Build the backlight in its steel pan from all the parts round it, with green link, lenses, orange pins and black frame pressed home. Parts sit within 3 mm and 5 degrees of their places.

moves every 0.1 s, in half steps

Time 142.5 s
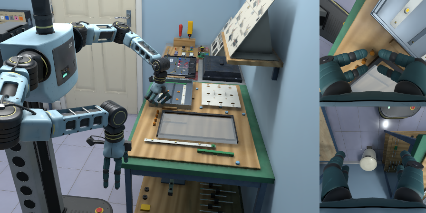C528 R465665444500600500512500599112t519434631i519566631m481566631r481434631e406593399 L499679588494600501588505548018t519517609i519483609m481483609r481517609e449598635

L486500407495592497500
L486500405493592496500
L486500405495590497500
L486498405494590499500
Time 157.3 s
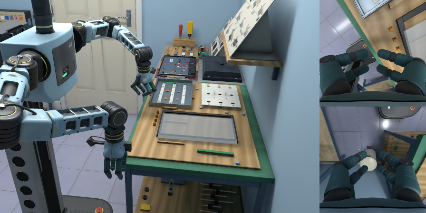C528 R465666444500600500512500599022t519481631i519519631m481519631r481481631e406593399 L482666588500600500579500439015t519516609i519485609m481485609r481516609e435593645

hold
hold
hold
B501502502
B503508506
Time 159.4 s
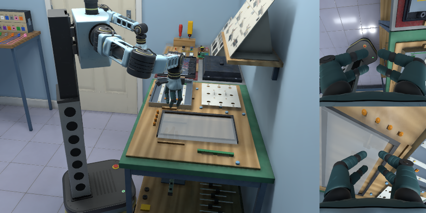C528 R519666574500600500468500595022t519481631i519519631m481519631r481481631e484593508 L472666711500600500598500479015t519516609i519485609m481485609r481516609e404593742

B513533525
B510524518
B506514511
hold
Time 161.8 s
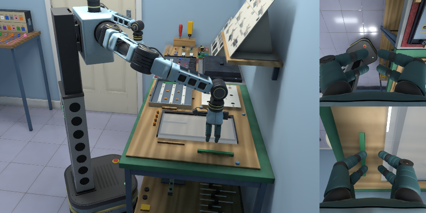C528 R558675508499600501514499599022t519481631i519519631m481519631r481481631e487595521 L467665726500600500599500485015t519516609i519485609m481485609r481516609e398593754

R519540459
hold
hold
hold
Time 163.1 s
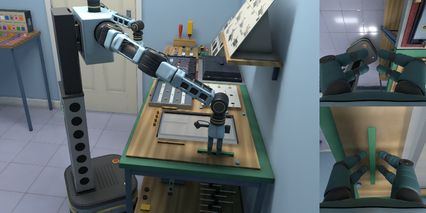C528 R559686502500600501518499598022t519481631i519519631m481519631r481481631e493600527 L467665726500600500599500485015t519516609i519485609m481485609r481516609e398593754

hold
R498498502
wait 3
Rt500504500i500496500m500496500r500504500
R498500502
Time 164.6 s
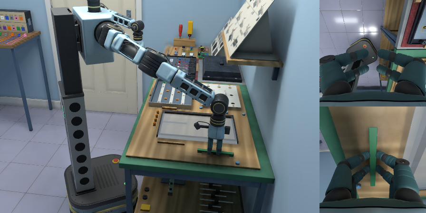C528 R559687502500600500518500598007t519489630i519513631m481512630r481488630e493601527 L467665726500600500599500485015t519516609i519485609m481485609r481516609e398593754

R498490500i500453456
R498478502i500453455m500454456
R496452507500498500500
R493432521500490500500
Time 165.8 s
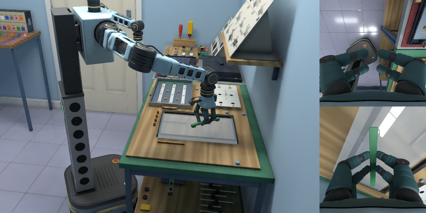C528 R552673543500600499448501586006t519490629i519512630m481512630r481489630e484592519 L467665726500600500599500485015t519516609i519485609m481485609r481516609e398593754

R471502666502416502500
R472500664502416500500e549504538
R470500663502416500500
R470498661502416500500
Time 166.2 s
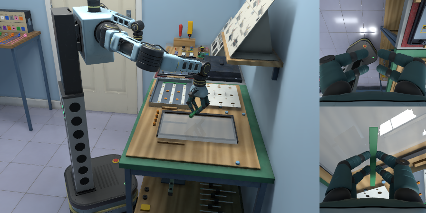C528 R548673570500600499414501551006t519490629i519512630m481512630r481489630e492593525 L467665726500600500599500485015t519516609i519485609m481485609r481516609e398593754

R470500661502418500500t500532478i500453454m500454455
R472498662502418500500
R472500662502418500500e567512593
R472500662500418500500e565506603
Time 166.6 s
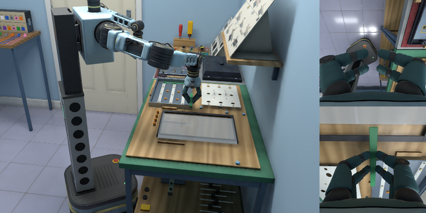C528 R543673598500600499400500505006t519490629i519512630m481512630r481489630e503596537 L467665726500600500599500485015t519516609i519485609m481485609r481516609e398593754

R471500659500418500500
R471498659500418500500
R471498659502418500500
R472498662502418500500
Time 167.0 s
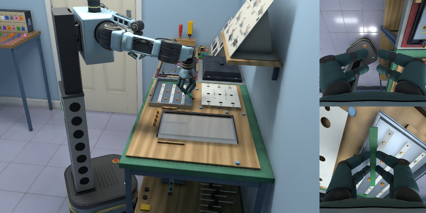C528 R539673625500600499409499458006t519490629i519512630m481512630r481489630e512597557 L467665726500600500599500485015t519516609i519485609m481485609r481516609e398593754

R473500660502418500500
R473498660502416500500
R473498660502416500500
R473500660502418498500
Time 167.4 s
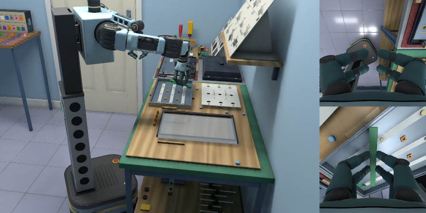C528 R534674652499600499440499420006t519490629i519512630m481512630r481489630e514599581 L467666726500600500599500485015t519516609i519485609m481485609r481516609e398593754

R471506656502420498500
R474514644502426498500
R480532608502444498500
R487546567502464498500
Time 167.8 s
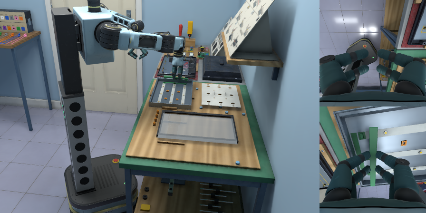C528 R529676677499600499479499402006t519490629i519512630m481512630r481489630e506603607 L467666726500600500599500485015t519516609i519485609m481485609r481516609e397593754

R495542530
hold
R502508498
R501502496500500498500t500531479i500453453
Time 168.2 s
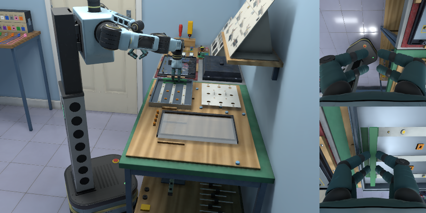C528 R529681681500600499487499401006t519490629i519512630m481512630r481489630e502606613 L467665726500600500599500485015t519516609i519485609m481485609r481516609e398593754

R499500496
hold
hold
hold
R499498494
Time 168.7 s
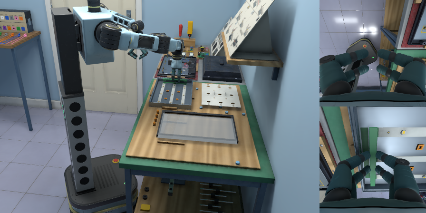C528 R529681681500600499487499401006t519490629i519512630m481512630r481489630e502606613 L467666726500600500599500485015t519516609i519485609m481485609r481516609e398593754

hold
R499498494
hold
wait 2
R497502495502498500500
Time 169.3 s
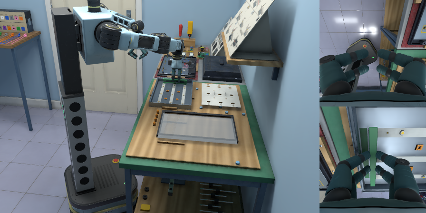C528 R529681681500600499487499401006t519490629i519512630m481512630r481489630e502606612 L467666726500600500599500485015t519516609i519485609m481485609r481516609e398593754

R497506495
R497508495
R497508497
R497508497502500498500
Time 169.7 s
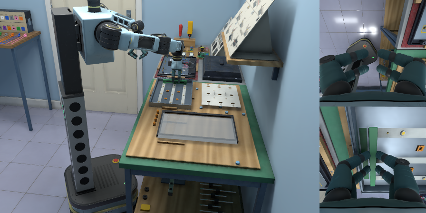C528 R529683680500600500488500401006t519490629i519512630m481512630r481489630e502606612 L467666726500600500599500485015t519516609i519485609m481485609r481516609e398593754

R498508498
R499510496
R498510498
R498516498
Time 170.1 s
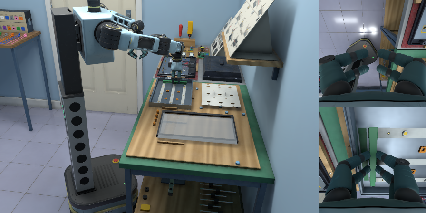C528 R529685680501600501488501401006t519490629i519512630m481512630r481489630e502607611 L467666726500600500599500485015t519516609i519485609m481485609r481516609e398593754

R498520498
R498526498
R498532498
Rt500533476i500454456m500454456r500545457
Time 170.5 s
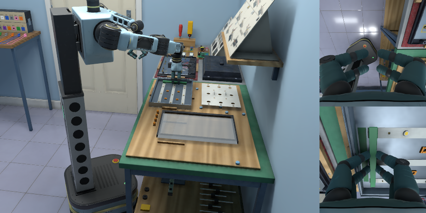C528 R529685680501600501488501401006t519490629i519512630m481511630r481489630e501608613 L466665726500600500599500485015t519516609i519485609m481485609r481516609e398593754

R498528498
R498514498
R499500496
R499498496
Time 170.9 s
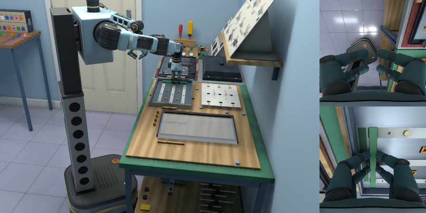C528 R529685681501600501488501401006t519490629i519512630m481512630r481489629e501608612 L467666726500600500599500485015t519516609i519485609m481485609r481516609e398593754

R499498496
hold
hold
hold
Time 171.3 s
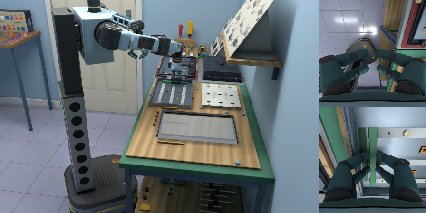C528 R529685681501600501488501401006t519490629i519512630m481512630r481489630e502607612 L467666726500600500599500485015t519516609i519485609m481485609r481516609e398593754

hold
Rt500518490i500471483m500471483r500528483
Rt500501500i500501500m500501500r500501500
Rt500498500i500502500m500502500r500498500
Rt500498500i500503500m500503500r500498500
hold
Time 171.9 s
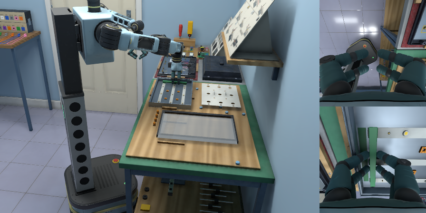C528 R529685681501600501488501401012t519486630i519515631m481515630r481486630e502607611 L467666726500600500599500485015t519516609i519485609m481485609r481516609e398593754

hold
R498498498
R498494498
R499476494r500500499
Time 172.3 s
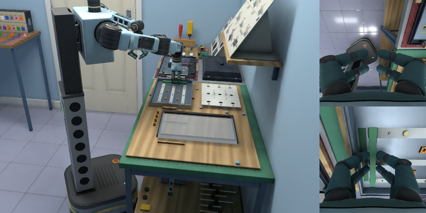C528 R529685681501600501488501401013t519486630i519516631m481515630r481485630e502607611 L467666726500600500599500485015t519516609i519485609m481485609r481516609e398593754

R499450485
R495434460500502500500
R492436418500506502500t500499500i500501500m500501500r500499500
R488450380500510502500t500497501i500502500m500502500r500498501
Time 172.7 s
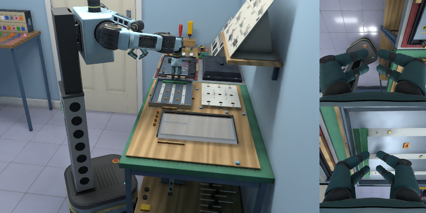C528 R528675673501600501486501401014t519486629i519516631m481515630r481485629e508602603 L467666726500600500599500485015t519516609i519485609m481485609r481516609e398593754

R485466355500512502500r500497501
R483476345500514502500t500497501r500497501
R482482340498514502500t500498501m500501501r500498501
R482484340497514503500m500501501e498474352
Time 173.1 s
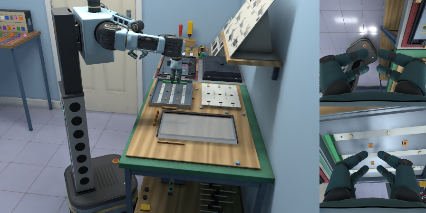C528 R526671648502600501478501402019t519483631i519518631m481517631r481482631e514598577 L467665726500600500599500485015t519516609i519485609m481485609r481516609e397593754

R484486341497514503500
R484486343497514503500
R484486341498514502500
R482484342498512502500
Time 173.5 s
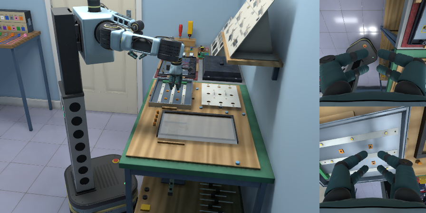C528 R524668622501600501471501404019t519482631i519518631m481518631r481482631e510594552 L467666726500600500599500485015t519516609i519485609m481485609r481516609e397593754

R484484341498512502500
R484486351498512502500
R485488364498512502500
R488492397498510502500
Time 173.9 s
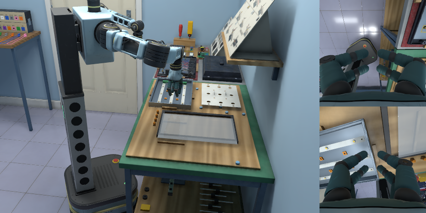C528 R522666598501600500464501407019t519482631i519518631m481518631r481482631e497592530 L467665726500600500599500485015t519516609i519485609m481485609r481516609e398593754

R491494439
hold
hold
hold
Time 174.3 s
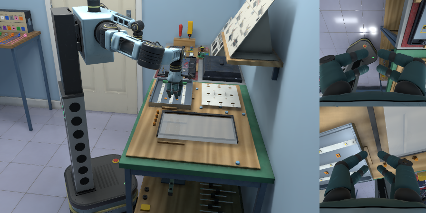C528 R521665592500600500462500407019t519482631i519518631m481518631r481482631e492592524 L467666726500600500599500485015t519516609i519485609m481485609r481516609e398593754

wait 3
R498500500
hold
hold
B502502505
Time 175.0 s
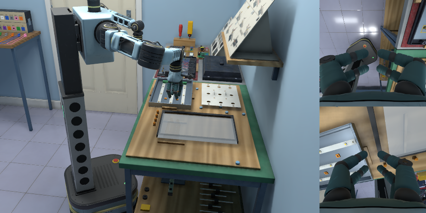C528 R521666593500600499462500407019t519482631i519518631m481518631r481482631e492592525 L467665726500600500599500485015t519516609i519485609m481485609r481516609e398593754

R498500500 B507509518
B513519536
B519529552
B522534561
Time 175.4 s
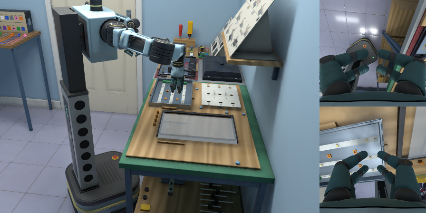C528 R526666615500600500473500404019t519482631i519518631m481518631r481482631e502592541 L457665742500600500600500496015t519516609i519485609m481485609r481516609e388593760

B523534562
B520530556
B515522542
R498498489502500500500 B508512523
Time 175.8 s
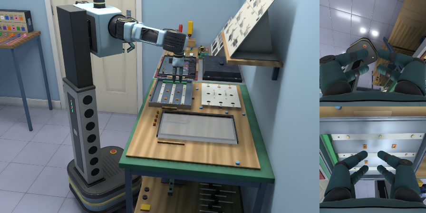C528 R528666647501600499487499401019t519482631i519518631m481518631r481482631e517592571 L442666763500600499599500511015t519516609i519485609m481485609r481516609e369593770

hold
hold
hold
hold
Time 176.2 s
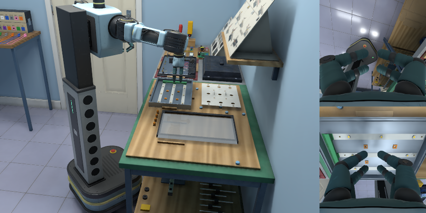C528 R529666646500600500488500401019t519482631i519518631m481518631r481482631e518592573 L442665761500600500599500511015t519516609i519485609m481485609r481516609e367593771

hold
hold
hold
hold
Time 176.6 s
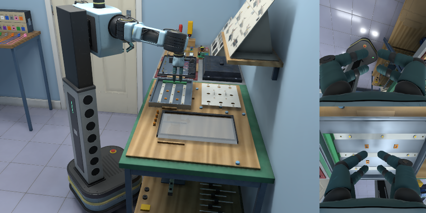C528 R529666647500600500488500401019t519482631i519518631m481518631r481482631e518592574 L442666762500600500599500511015t519516609i519485609m481485609r481516609e368593771

R498500498
hold
hold
hold
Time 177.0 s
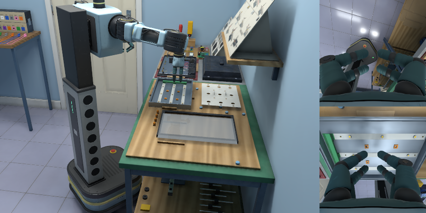C528 R529666647500600500488500401019t519482631i519518631m481518631r481482631e518592574 L442666762500600500599500511015t519516609i519485609m481485609r481516609e368593771

R524502493498520500500t500493500i500508501m500507500r500493500
R553506485496540499500t500481500i500519501m500519500r500481500
R585510478492564500500t500472500i500528500m500528500r500472500
R602512474490576498500
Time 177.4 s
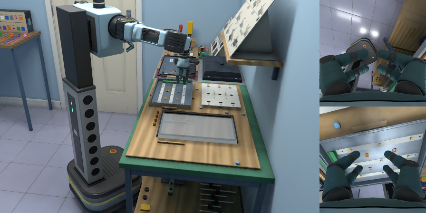C528 R538667645499600497464497407059t519461632i519537632m481537632r481463632e518592575 L442665762500600500599500511015t519516609i519485609m481485609r481516609e368593771

R611512471488582497500i500515499
R613512472489584495500
R613512470487586493500i500503500
R613512470488586491500
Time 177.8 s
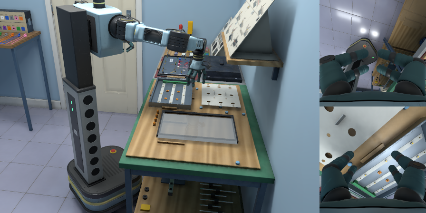C528 R557669640498600490424492435077t519453631i519546631m481546631r481454631e521593580 L442665762500600500599500511015t519516609i519485609m481485609r481516609e368593771

R615512470486586489500
R615514472487586487500e528506570
R613514472487584487500
R610512473487582485500
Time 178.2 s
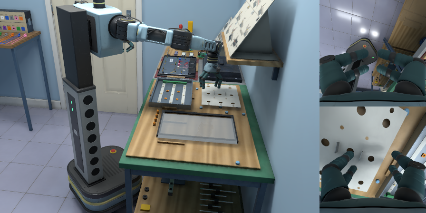C528 R577672635497599484402493480077t519453631i519547631m481546631r481454631e526594591 L442665762500600500599500511015t519516609i519485609m481485609r481516609e367593771

R598510475489572485500
R579508479489560487500
R550504487492538490500
hold
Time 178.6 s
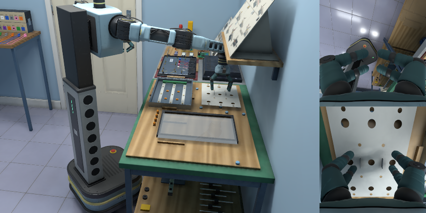C528 R589673632496598480401499513077t519453631i519547631m481546631r481454631e528597605 L442665762500600500599500511015t519516609i519485609m481485609r481516609e367593771

hold
hold
hold
hold
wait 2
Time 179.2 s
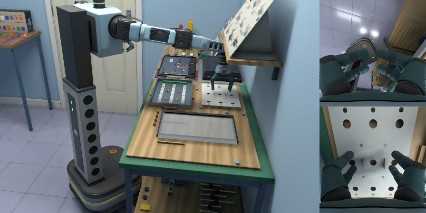C528 R590673632497598479401500513077t519453631i519547631m481546631r481454631e528598606 L442665762500600500599500511015t519516609i519485609m481485609r481516609e367593771

R496498501
hold
hold
hold
R498514498
